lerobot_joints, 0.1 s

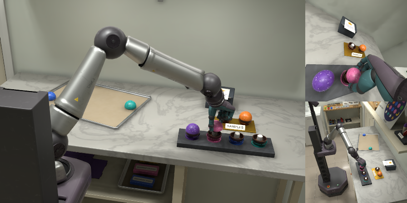R joints 38 42 -35 79 61 44 -65, 431 -502 82, 0 0 -100, 84 -54 0, 32, tips 15 13 125, 15 75 125, 6 45 63, -10 43 56, -22 42 51. Torso joints 615. Base. Camera -783 -416 763, 89 12 -45, 15 -99 4
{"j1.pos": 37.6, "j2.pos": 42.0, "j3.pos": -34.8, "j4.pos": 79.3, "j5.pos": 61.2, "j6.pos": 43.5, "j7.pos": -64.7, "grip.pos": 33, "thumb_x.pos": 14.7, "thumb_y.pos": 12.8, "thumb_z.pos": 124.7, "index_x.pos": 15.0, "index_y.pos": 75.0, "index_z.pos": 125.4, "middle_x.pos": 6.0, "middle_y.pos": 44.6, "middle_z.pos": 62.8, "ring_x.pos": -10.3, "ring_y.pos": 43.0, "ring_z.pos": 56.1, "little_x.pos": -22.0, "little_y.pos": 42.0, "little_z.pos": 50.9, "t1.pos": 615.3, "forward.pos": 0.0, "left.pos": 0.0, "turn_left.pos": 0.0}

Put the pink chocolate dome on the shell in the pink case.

{"j1.pos": 37.3, "j2.pos": 41.7, "j3.pos": -34.9, "j4.pos": 79.7, "j5.pos": 61.1, "j6.pos": 43.3, "j7.pos": -64.7, "grip.pos": 18, "thumb_x.pos": 15.9, "thumb_y.pos": 26.7, "thumb_z.pos": 123.5, "index_x.pos": 16.3, "index_y.pos": 61.8, "index_z.pos": 123.5, "middle_x.pos": 6.0, "middle_y.pos": 44.6, "middle_z.pos": 62.7, "ring_x.pos": -10.6, "ring_y.pos": 42.4, "ring_z.pos": 55.8, "little_x.pos": -21.6, "little_y.pos": 42.0, "little_z.pos": 50.8, "t1.pos": 615.3, "forward.pos": 0.0, "left.pos": 0.0, "turn_left.pos": 0.0}
